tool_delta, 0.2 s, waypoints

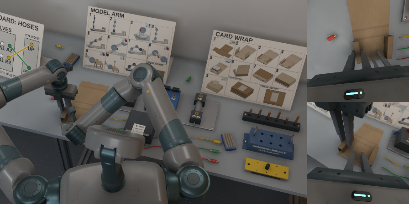R -272 1469 1108, -12 65 75, 99 0 15, 22. L -333 1462 1151, 3 100 0, 97 -3 -24, 20. Base. Camera 1488, 3 77 64, 100 -4 0

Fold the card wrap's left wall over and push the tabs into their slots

R488502510500496500500 L501497509499500500498 B500500500
